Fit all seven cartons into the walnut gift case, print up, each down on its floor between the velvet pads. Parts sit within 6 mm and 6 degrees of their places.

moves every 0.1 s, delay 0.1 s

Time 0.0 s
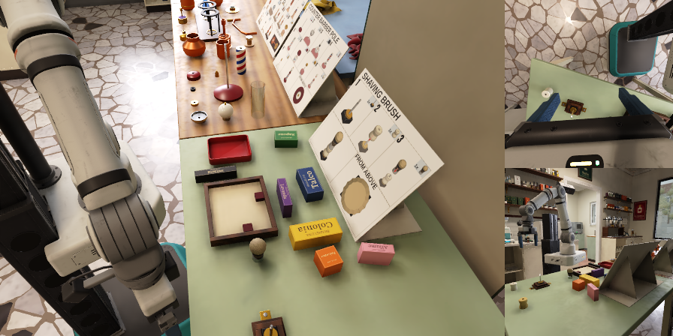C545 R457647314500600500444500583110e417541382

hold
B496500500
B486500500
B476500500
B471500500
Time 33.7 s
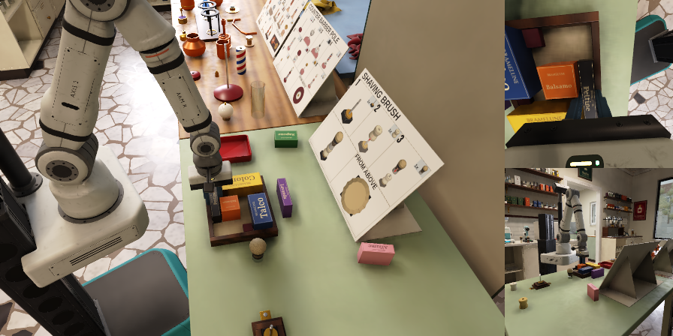C545 R470693410500600500402500482023e436547406

R500497500501501500540
R500489500500500500540
R501479501500500500540
R505469507500501500540
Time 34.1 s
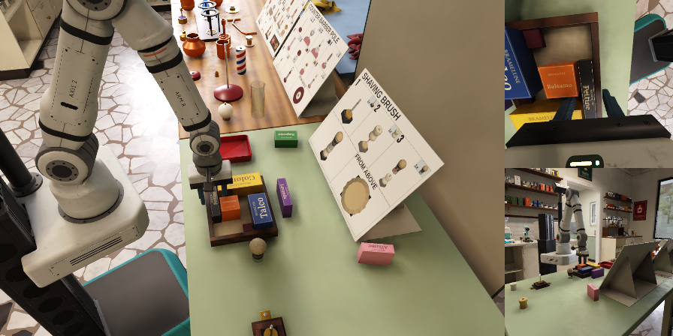C545 R470690410500600500402500482058e431545406

R511464515
R522473529500502501500
R531485540500503501500
R537496546500504501500
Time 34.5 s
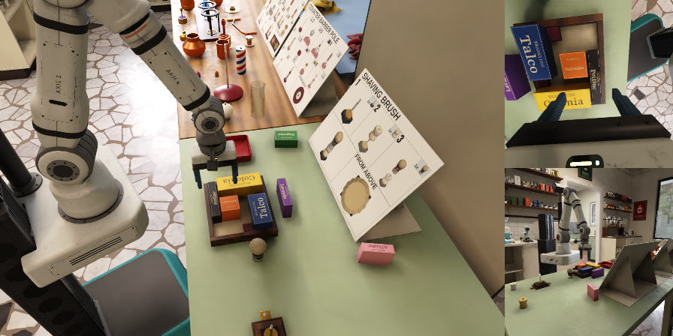C545 R476677418500600500401500484094e426543409

R537499547500504500500
R536500547501503500500
R537501547501503500500
R537501546501504499500
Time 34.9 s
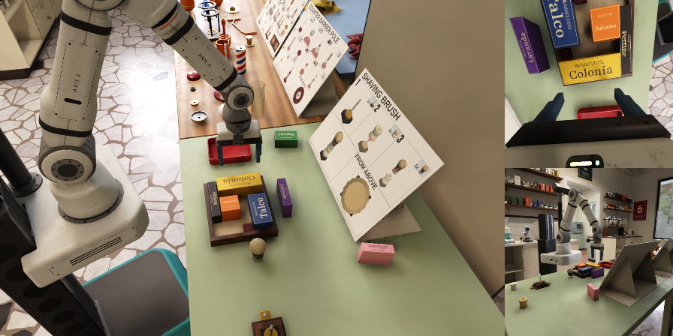C545 R490676435500600499401499489094e433547416

R537500546500504499500
R537500546500504500500
R537501547501504500500
R536501547501504500500
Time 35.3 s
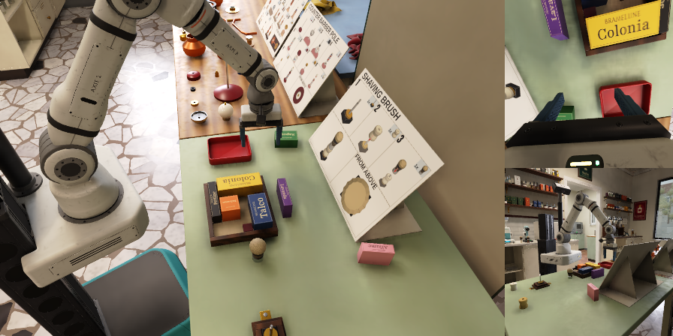C545 R506676455500600499400500494094e444555426

R536501546501503499500
R534507543501503499500
R530513538501503500500
R519518524
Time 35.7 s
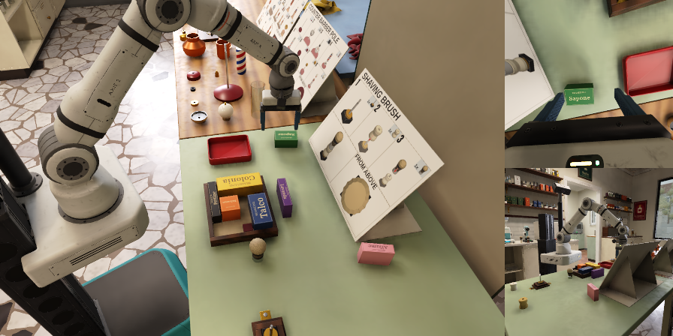C545 R521678474500600500400500500094e454567437

R508520510
R502513501500500499500
hold
R500500500
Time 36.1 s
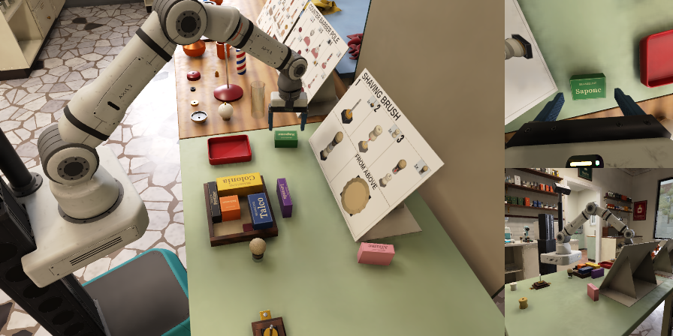C545 R526685480500600500400500501094e459575441

hold
hold
hold
R500507500
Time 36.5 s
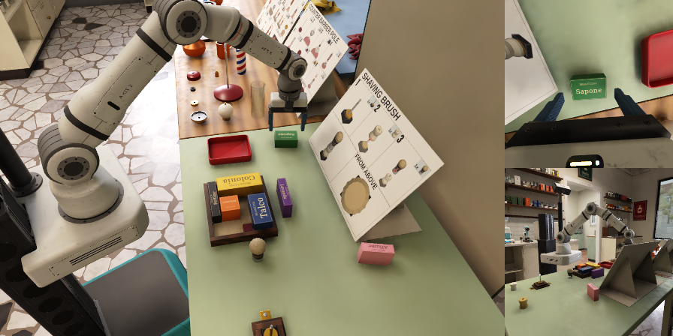C545 R526685480500600500400500501094e459575441

R500514500
R500519500500501500500
R500518500
R500517500
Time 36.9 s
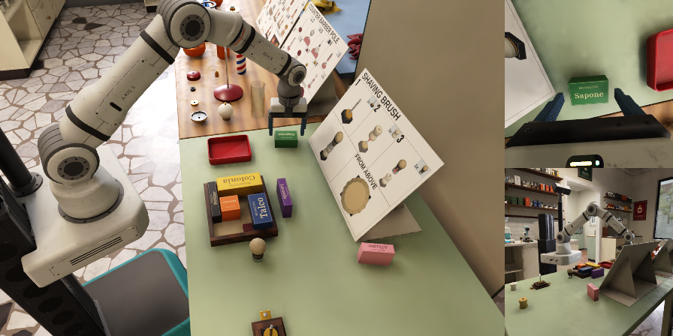C545 R526691480500600500400500502094e461577442

R500515500
R500510500
hold
hold
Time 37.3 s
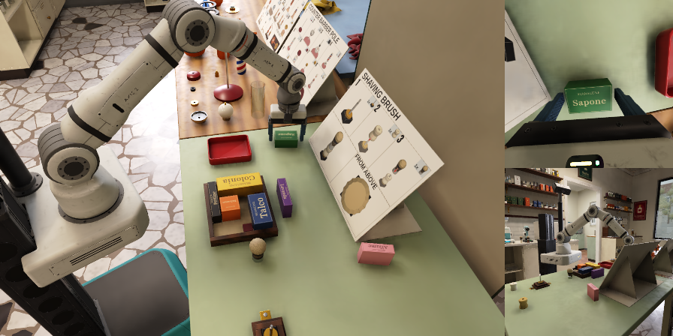C545 R526696480500600500400500502094e463581444

hold
R499499500500500500460
R499499500500500500460
R500499500500500500460
R500500499500500500460
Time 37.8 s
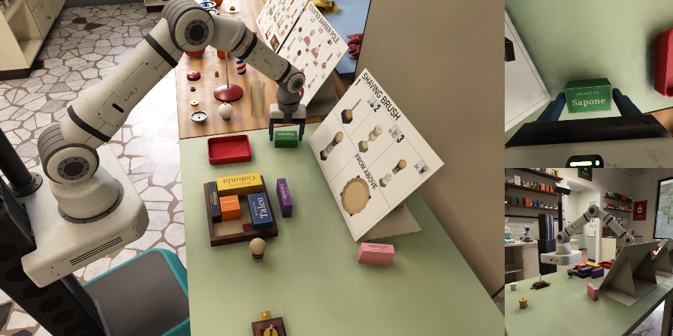C545 R526696480500600500400500502082e462580443

R500500499500500500460
R500500500500500500490
R500499500500500500490
R500490500500500500490
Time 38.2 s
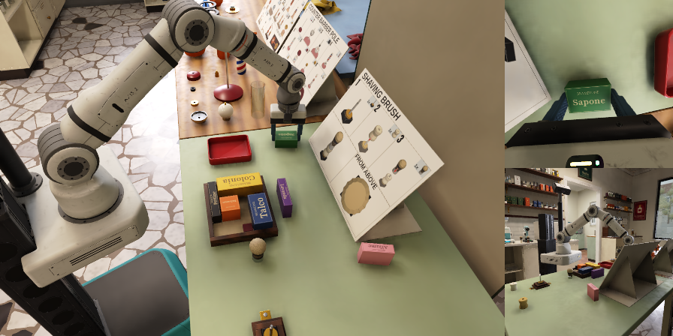C545 R526696480500600500400500502074e462580443

R500477500500500500490
R499461498500499499500
R497452493500498499500
R490454479500497499500
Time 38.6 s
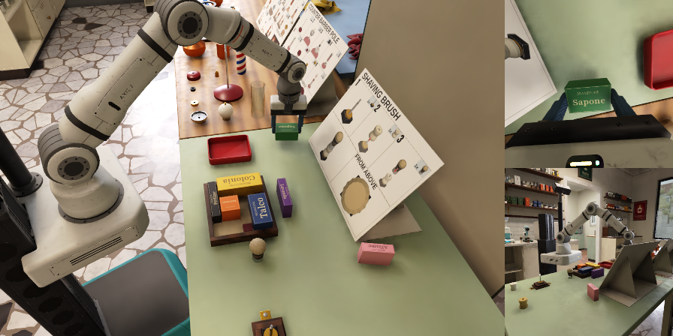C545 R526685480501600500400501501074e460576442

R482464464500497499500
R476478452500497499500
R474490446500497499500
R473498445500497499500
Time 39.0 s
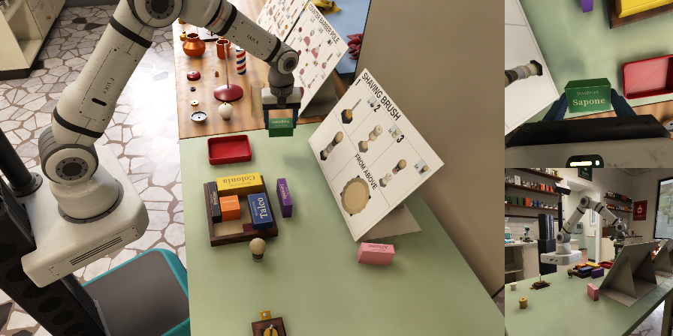C545 R518672464503600501400503497074e450561432

R473500445499497499500
R473499445499497499500
R473499445500497499500
R473500445500497499500
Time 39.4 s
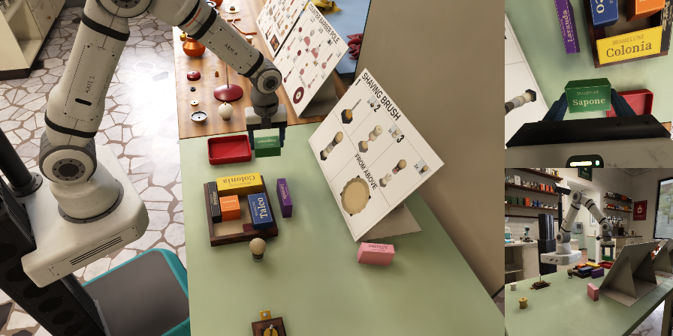C545 R505671438505600501400505492074e438549416

R473500445499496499500
R473499445499496499500
R473499445500497499500
R473500444500497499500
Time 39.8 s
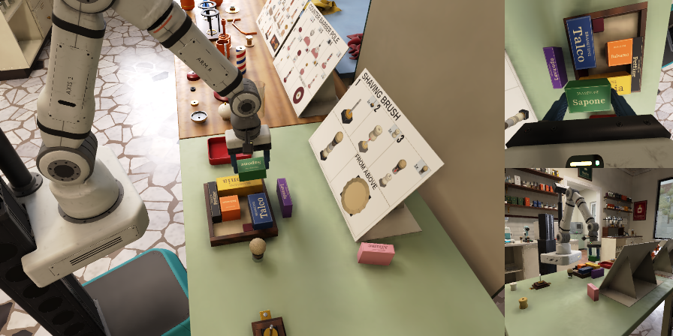C545 R493671415507600502401507487074e428543406

R474501445499497499500
R475504448499497499500
R477509452
R483514465500499500500
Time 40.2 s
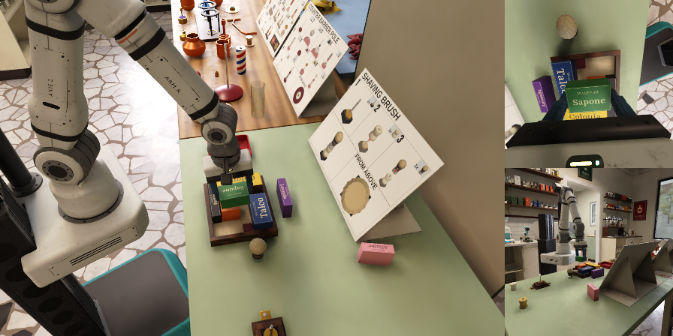C545 R484673396508600502402508483074e422541400

R491516480
R497512492499499500500
hold
hold
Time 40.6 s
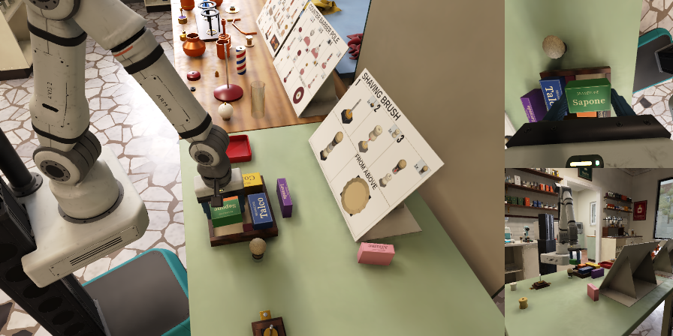C545 R480678388508600502402508482074e424542396

hold
hold
R500502500
R500505501
R500508501
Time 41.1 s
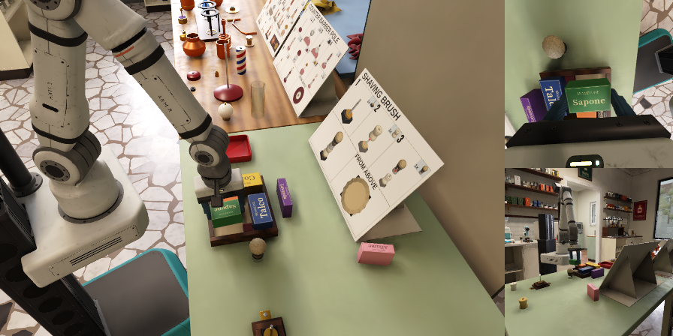C545 R480679388508600502402508482074e425542396

R500509500
R500510499
R500510500
R500511501
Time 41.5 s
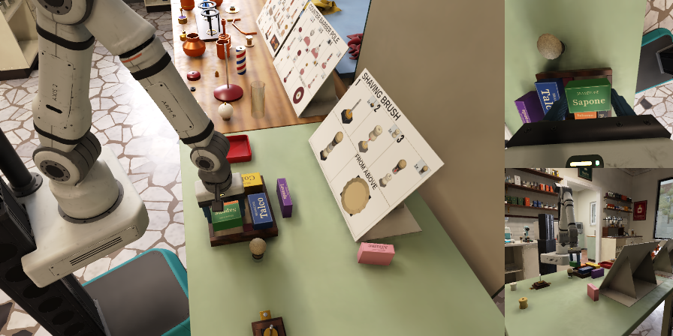C545 R480683388508600502402508482074e429544395

R500511501
R500510501
R500509502
R499508501
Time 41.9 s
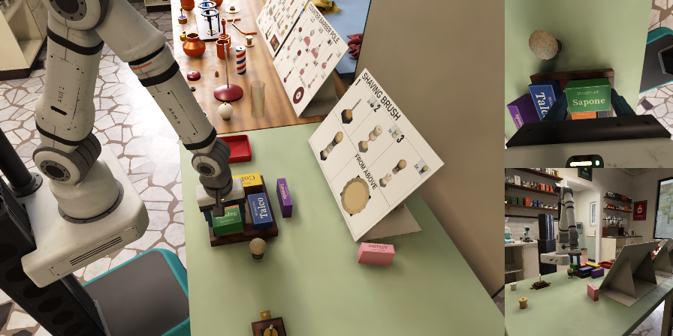C545 R480688389508600502402508482074e434546394

R498507499
R499506499500501502500
R501506500500501504500
R502507500499500505500
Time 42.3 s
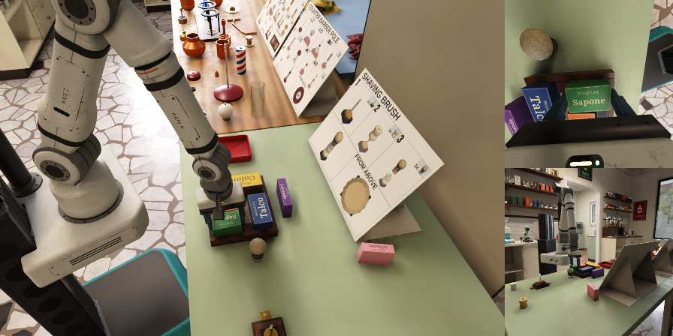C545 R480690389506600502402507483074e436547394

R501507500499500506500
R500504500499500504500
R500502500
hold
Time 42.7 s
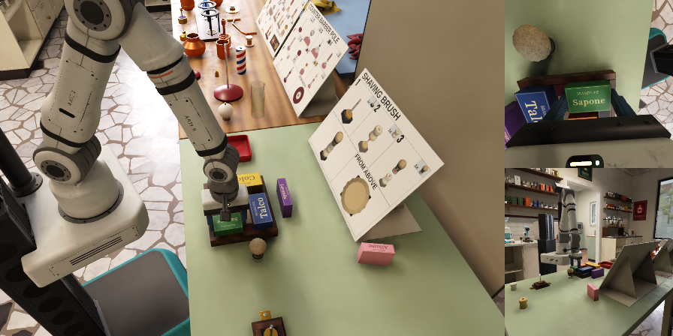C545 R480692389500600500402500482074e441550394

hold
R500500500
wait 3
R500500500500500500520
hold
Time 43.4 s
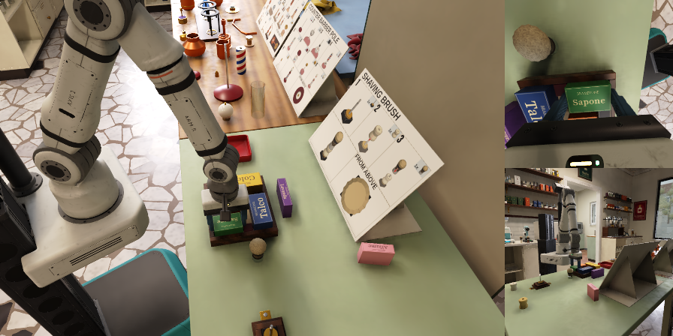C545 R480692389500600500402500482074e441550394

hold
hold
hold
hold
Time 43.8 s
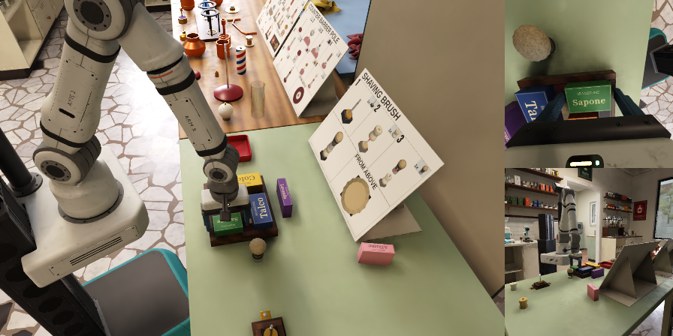C545 R480692389500600500402500482094e441550394

R500496500
R500488500
R504478499
R514467497500501500500
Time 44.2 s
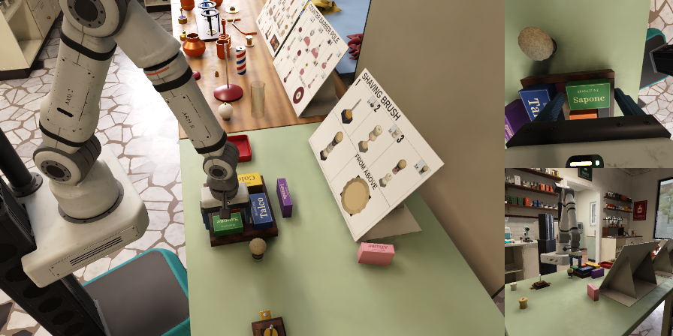C545 R480689389500600500402500482094e439549394

R527465494500503500500
R542475490500504500500
R553488487500505500500
R558496486500505500500
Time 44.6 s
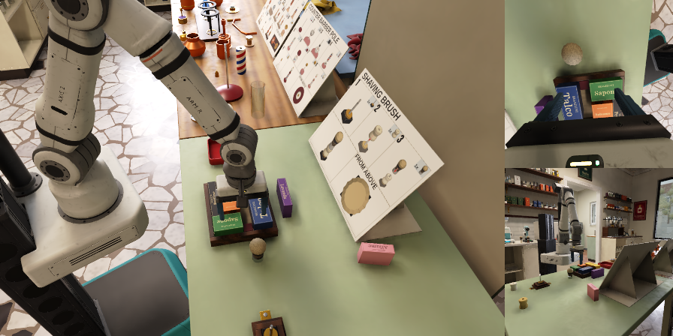C545 R497677385500600500401500488094e437548394

R558499486500505500500
R557500487500505500500
R558501487500505500500
R558500487500505499500
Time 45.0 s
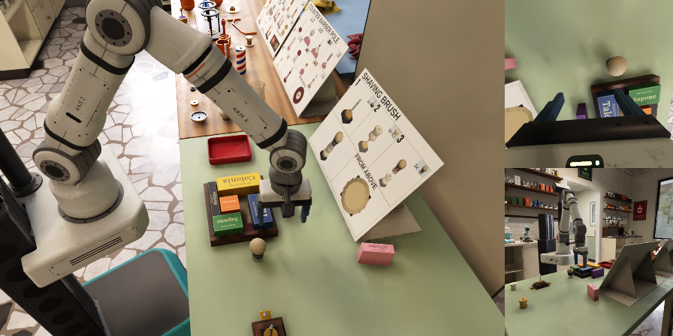C545 R518677380499600501400499494094e448555392

R557500486500505499500
R557500486500505499500
R558501486500505499500
R558501487499505499500
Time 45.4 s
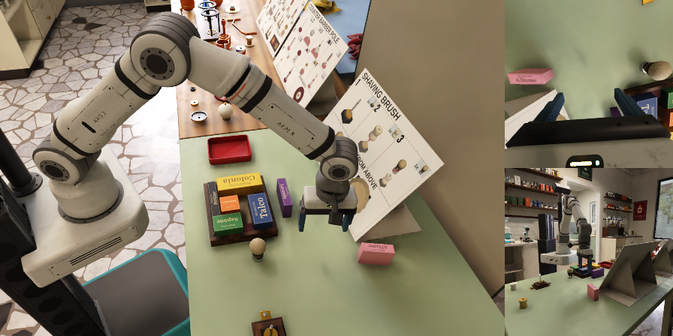C545 R542677374499600501400499501094e463567388

R556501487499505499500
R554502488500505499500
R548504488500504499500
R535508491
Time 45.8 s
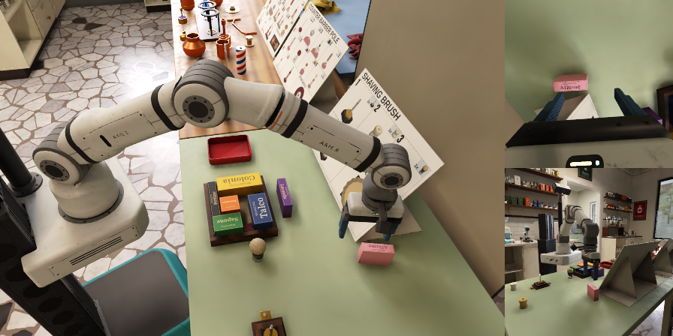C545 R565677368500600500400500509094e477587385

R521508495500501499500
R509504498
hold
R500500500500500500500
